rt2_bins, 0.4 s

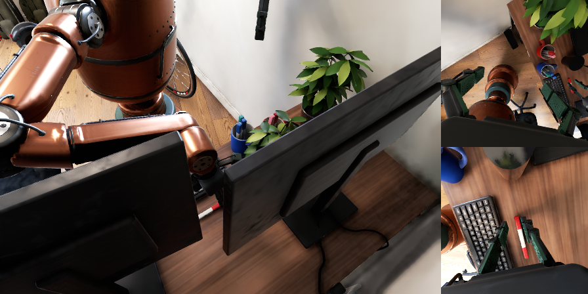R 473 -476 68, 15 9 -98, 71 -70 4, 36. L 515 -36 353, 1 -1 -100, 3 -100 1, 138. Camera 556 -810 822, -12 55 -82, 98 21 0

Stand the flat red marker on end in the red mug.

0 123 118 117 122 142 127 188 128 128 128 128 128 128 0
